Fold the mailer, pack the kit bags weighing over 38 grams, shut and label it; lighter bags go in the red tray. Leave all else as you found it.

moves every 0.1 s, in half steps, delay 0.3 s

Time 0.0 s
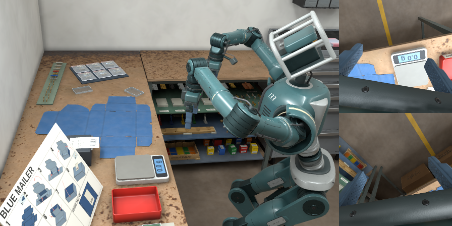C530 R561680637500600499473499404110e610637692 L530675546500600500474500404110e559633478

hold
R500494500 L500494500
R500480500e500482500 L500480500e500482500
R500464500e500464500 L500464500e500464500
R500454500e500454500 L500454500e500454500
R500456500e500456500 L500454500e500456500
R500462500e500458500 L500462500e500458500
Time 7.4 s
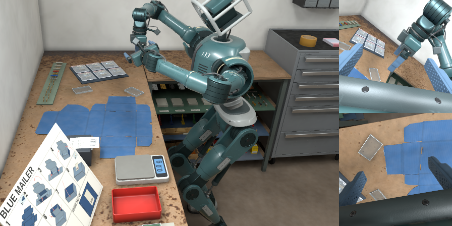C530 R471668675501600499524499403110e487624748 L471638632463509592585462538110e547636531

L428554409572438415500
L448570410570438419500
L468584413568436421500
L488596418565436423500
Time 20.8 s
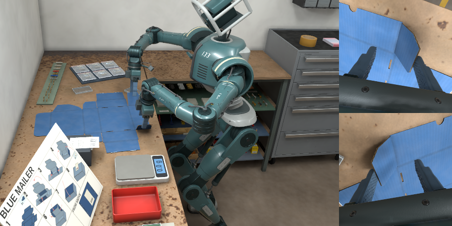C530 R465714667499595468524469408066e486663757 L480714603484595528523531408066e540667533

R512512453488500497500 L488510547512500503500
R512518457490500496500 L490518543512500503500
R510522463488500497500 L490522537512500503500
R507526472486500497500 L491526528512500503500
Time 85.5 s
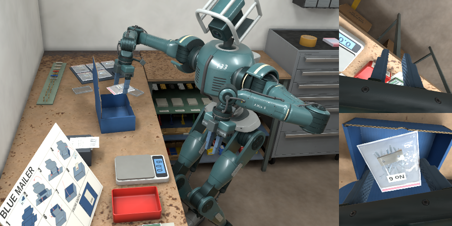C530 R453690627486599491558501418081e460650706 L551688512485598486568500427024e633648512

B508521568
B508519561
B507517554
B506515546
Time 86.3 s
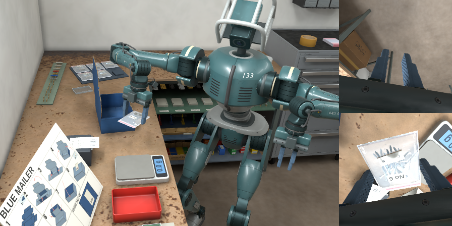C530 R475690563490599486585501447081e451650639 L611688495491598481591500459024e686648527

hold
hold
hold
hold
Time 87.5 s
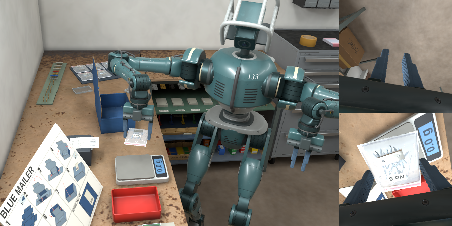C530 R479694536500599484600500497081e453650615 L620688495493598481593500464024e693648531

R500586498e500524500
R500564500e500518500
R500534500
hold
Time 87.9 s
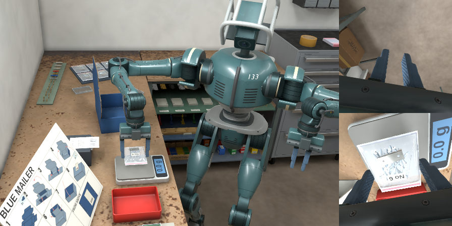C530 R478708529503599484598500517081e454655609 L620688495493598481593500464024e693648532

hold
hold
R500496500500500500523
R500490500
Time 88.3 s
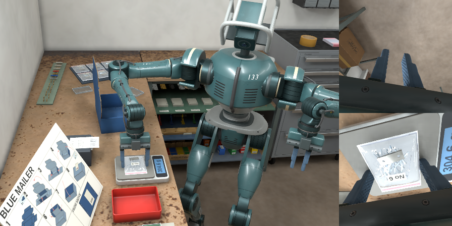C530 R478719529503599483598500518081e454657608 L620688495492598481593500464024e693648531

R500488500
hold
hold
hold
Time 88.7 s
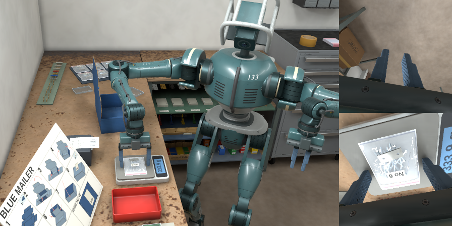C530 R478718528503599483598500518096e454657609 L620688495493598481593500464024e693648531

hold
hold
R498500502
hold
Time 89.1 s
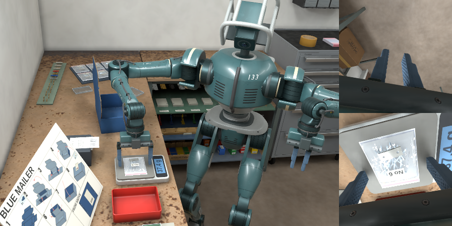C530 R478718529503599483598500518104e454657609 L620688495492598481593500464024e693648531

hold
hold
hold
hold
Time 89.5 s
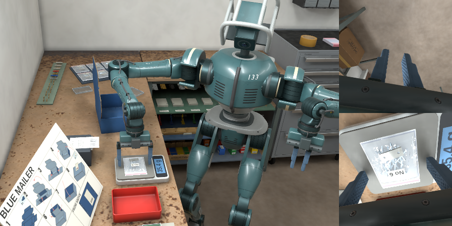C530 R478718529503599483598500518104e453657609 L620688495492598481593500464024e693648531

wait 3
R500508498480500497500
R500512498466500494500
R500506502474500495500
R500502500490500498500
hold
hold
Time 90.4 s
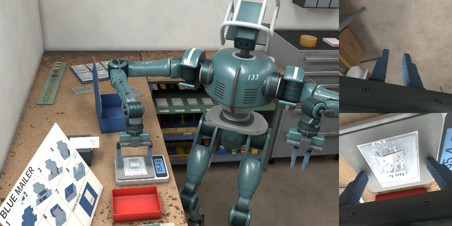C530 R478719529506595468598500517104e453658615 L620688496492598481593500464024e693648531

R500502500500500500474
hold
hold
hold
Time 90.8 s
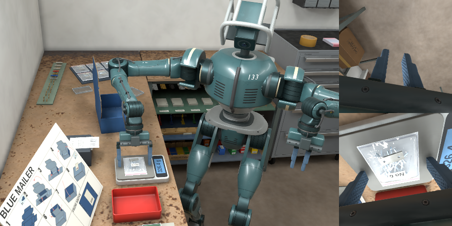C530 R478719529506594467598500518104e452658618 L620688495492598481593500464024e693648531

hold
hold
hold
R500502500500500500496
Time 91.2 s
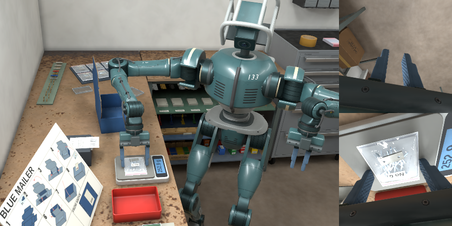C530 R478719529506594467598500518081e452658618 L620688495492598481593500464024e693648531

R500498498
R501472486
R505446468
R509456438
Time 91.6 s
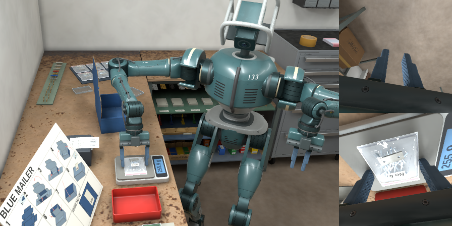C530 R478719529506594467598500518081e452658618 L620688495492598481593500464024e693648531

R514484411
R513500397e526496403
R513500395
R515498395
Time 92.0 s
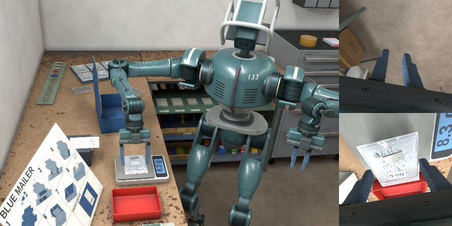C530 R479711519507594467598499518081e453657611 L620688495493598481593500464024e693648531

R515500395
R515502395
R514500403
R509500440
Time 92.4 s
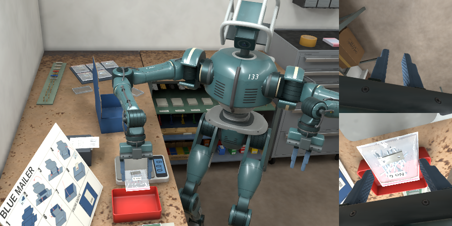C530 R482711497507594467598499518081e460657590 L620688495493598481593500464024e693648531

R501500478
hold
hold
R494536502500502502500
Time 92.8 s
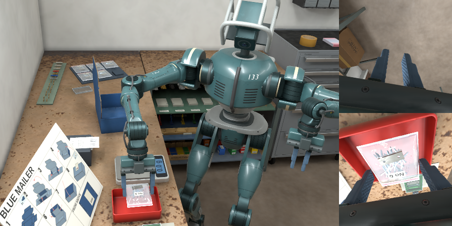C530 R485711480507594467598499518081e471658573 L620688495493598481593500464024e693648531

R490570504500504502500e500524502
R492574502
R498552500
R500528500
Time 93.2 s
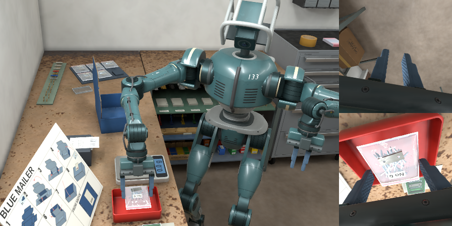C530 R484716481505594467599501517081e472659573 L620688495492598481593500464024e693648531

R500510500
hold
hold
R500504500500500500510
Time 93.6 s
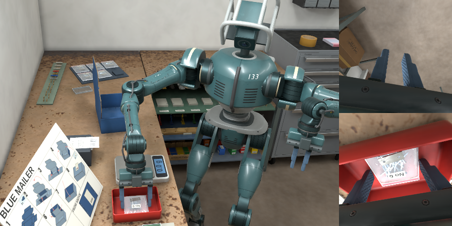C530 R483725481505594466599500516081e472664573 L620688495492598481593500464024e693648532

R500504500500500500507
hold
hold
R500492500
R500472500
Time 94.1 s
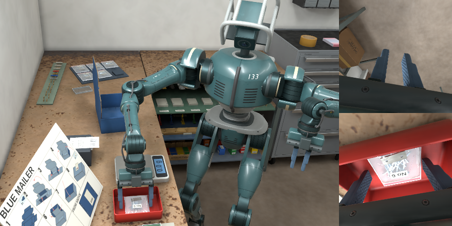C530 R483725481506594466599500516088e472664573 L620688495492598481593500464024e693648532

R500440500500500502500
R498412500
R500400502500502500500
R502400506500506500500e494448504 Le500500500
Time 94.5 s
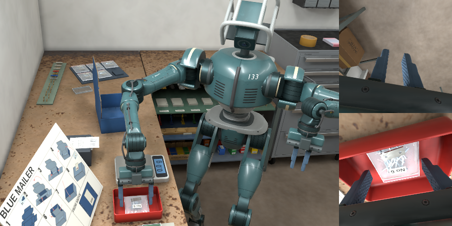C530 R483721481506594466599500516088e472663573 L620688495493598481593500464024e693648532

R505418526502518500500
R512442553504534498500
R518468579506550496500
R520480595506560496500
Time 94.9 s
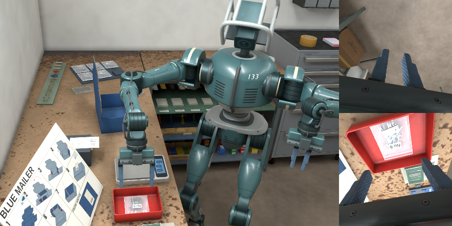C530 R483701482504594466599500513088e470654574 L620688495492598481593500464024e693648532

R523486603506564496500e468482554
R525488605506566494500e474480549
R525490605506566494500e480484543
R525490607506566494500e484488539
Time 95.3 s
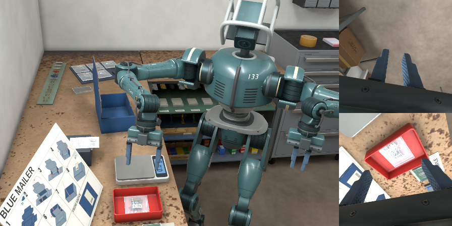C530 R487694500494595470597498475088e464649584 L620688495492598481593500464024e693648531

R527490607508566494500e486492535
R527488607508566494500e489490531
R522492583506552496500e493492522
R510496542504526498500
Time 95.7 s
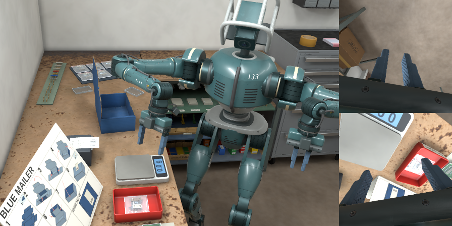C530 R493691522485597479573496432088e459645594 L620688495492598481593500464024e693648532

hold
R500502500
hold
hold
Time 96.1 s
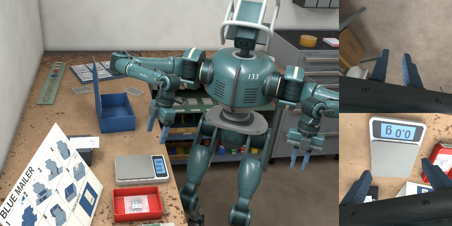C530 R497690536482598487550497414088e457644599 L620688495492598481593500464024e693648532

hold
B500498495
B499495487
B498491478
B497487470
B497484462
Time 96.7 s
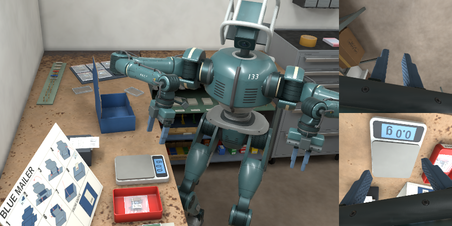C530 R496690537483598487550498413088e457644600 L619688495492598481593500464024e693648531

B496481454
B495478446
B494475439
B494473434
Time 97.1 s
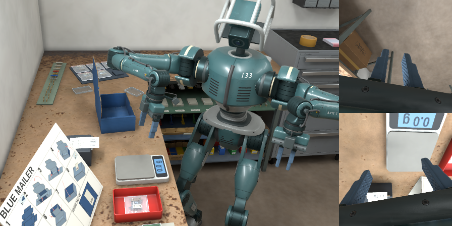C530 R485690548482598489542498409088e451644614 L604688496491598482590500456024e681648525

B493471429
B493469425
B492468421
B492467419
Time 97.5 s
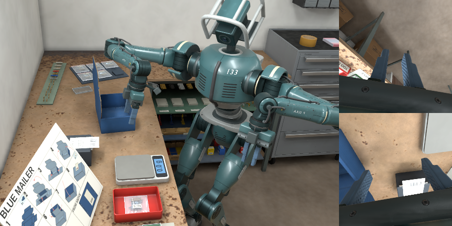C530 R466690573480598492526498403088e444644644 L574688501488598483581500441024e654648516

B492466418
B492466418
B491467418
B492468420
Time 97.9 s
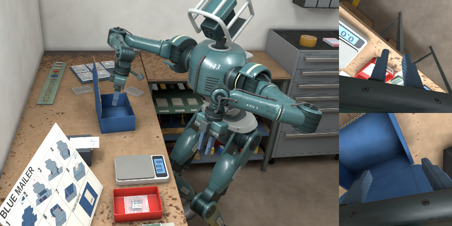C530 R448690611479598497502498400088e444644685 L536688516484598487565500424024e618648512

B492469423
B493470426
B493471431
B494474436
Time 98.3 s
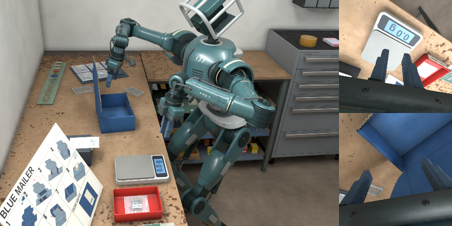C530 R439690654479598502478498402088e453644727 L501688541482598491544500410024e580648517

B495477442
B496479449
B496482457
B497485465
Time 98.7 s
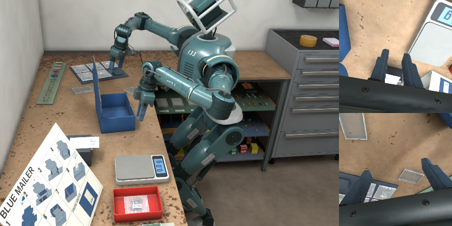C530 R440690692480598507458497409088e469644761 L477688568480598495524500403024e549648528

B498489473
B499493482
B499497491
hold
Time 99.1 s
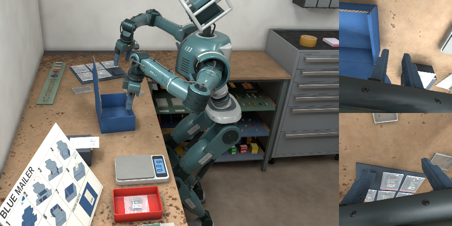C530 R445690716481598509446497416088e483644780 L465688588480598498511500401024e531648539

hold
hold
hold
R494500504500502500500
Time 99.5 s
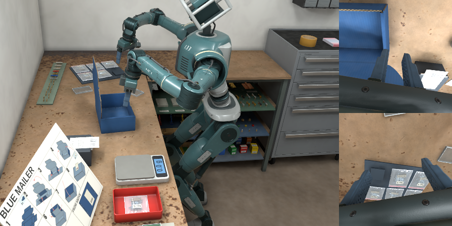C530 R447690722481598510443498418088e487644784 L462688593479598498507500400024e526648542

R465506528500512498500
R434512553500522498500
R419514566500526498500
R417512566500526498500
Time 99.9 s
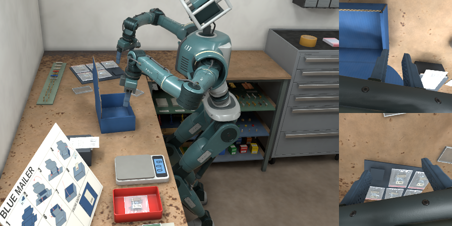C530 R446690722481598510443498418088e487644784 L462688593479598499507500400024e526648542

R419512564500526496500
R417514566500526498500
R417514566500526498500e479500477
R423512560500526498500
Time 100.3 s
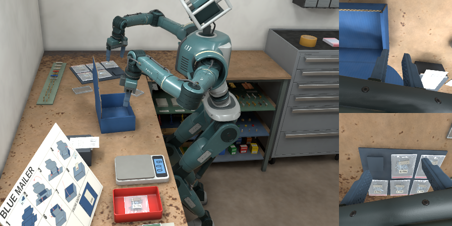C530 R431692734486598513429499429088e486646784 L462688593479598499507500400024e526648542

R452506536500516500500
hold
R498498500
R500498500500500502500
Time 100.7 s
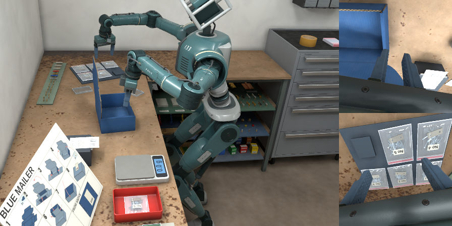C530 R413695748491599515417501445088e482647779 L462688593479598499507500400024e526648542

R498506500500500502504
R500536500
R500570498
R500588500
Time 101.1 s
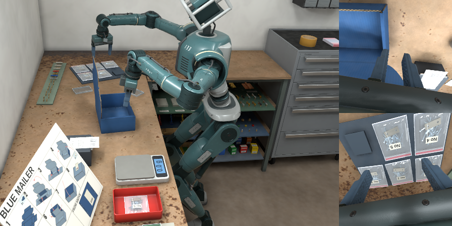C530 R411695750491598515416500446088e481647779 L462688593479598499507500400024e526648542

R500586500
R502570500e500520502
R500556498
R500544498
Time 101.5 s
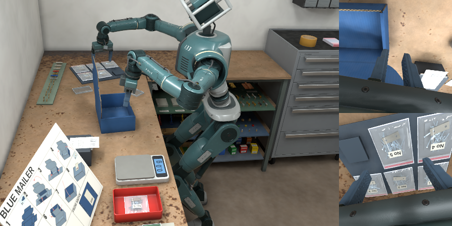C530 R411708750491598515415500447092e481652779 L462688593479598499507500400024e526648542

R500540500
R500522502
R500508500
hold
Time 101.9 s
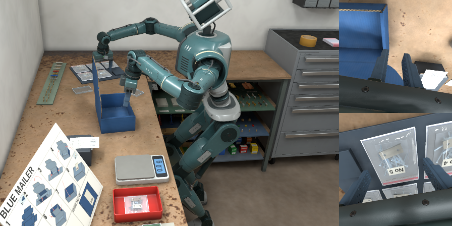C530 R411720750490598515415500447092e481657779 L462688593479598499507500400024e526648542

hold
hold
hold
hold
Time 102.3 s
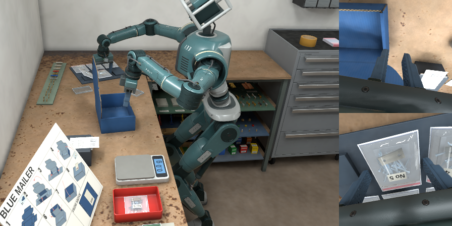C530 R411724750490598515415500447092e481658778 L462688593479598499507500400024e526648542

R498500498
hold
hold
hold
R500500500498498500487
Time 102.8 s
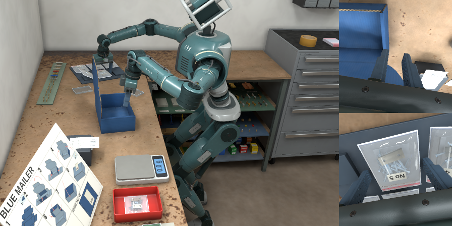C530 R411724750490598515415500447092e480658778 L462688593479598499507500400024e526648542

hold
R500500500500500500500
hold
R500476500500500500496
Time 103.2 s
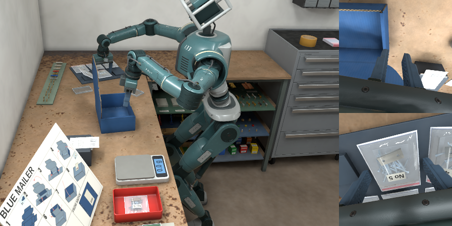C530 R411724750490598515416500446090e481658778 L462688593479598499507500400024e526648542

R500432500500500500496
R502400500
R506394498500498500500
R516408491500488500500e508460508
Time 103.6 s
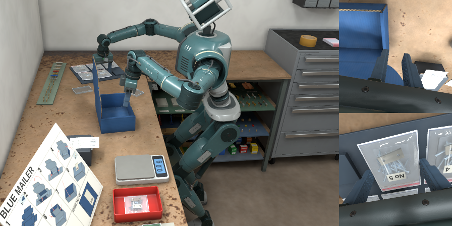C530 R411722750490598514416500446081e481657779 L462688593479598499507500400024e526648542

R531428483502474500500e519466517
R551450470502458498500e525480525
R566470459500442498500e531488531
R578484452500432498500
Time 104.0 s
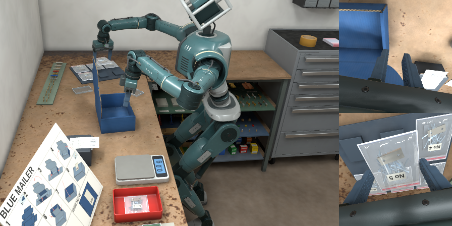C530 R412703749489598514417499445081e482649780 L462688593479598499507500400024e526648542

R584488450500430498500
R586488448500430498500
R586490448500428500500
R586490446500428500500
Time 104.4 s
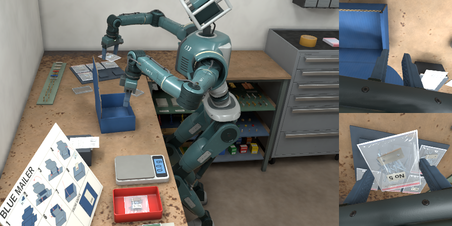C530 R426693741484598509447500415081e489646787 L462688593479598499507500400024e526648542

R588488446500428498500
R568492459500444498500
R533496480500472498500
hold
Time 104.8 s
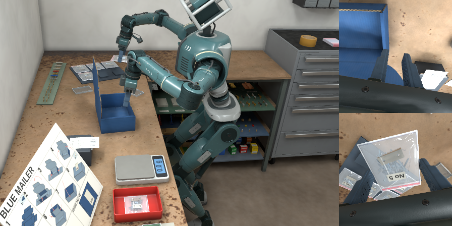C530 R444691729481598501497500400081e495647791 L462688593479598499507500400024e526648542

hold
hold
B500501502
B501504508
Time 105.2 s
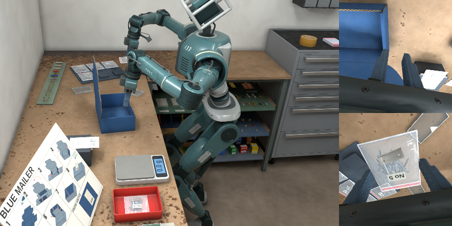C530 R453690724482598496523500403081e496647792 L462688593479598499507500400024e526648542

B501508517
B502512527
R500500498 B502515535
B503519543
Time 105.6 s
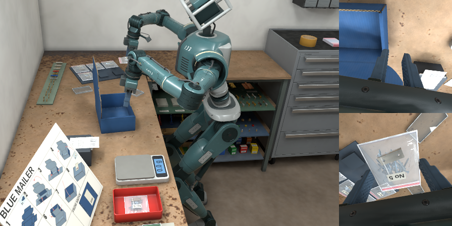C530 R453690723483598496523500403081e495647791 L463688592479598498508500400024e527648541

B503523551
B504526558
B504528564
B504531570
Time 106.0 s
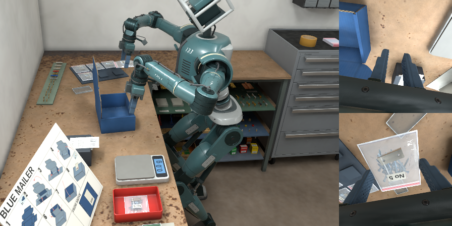C530 R449690709483598495531500405081e483647778 L470688579480598497516500401024e540648532

B504533574
B504534577
B504535580
B504536582
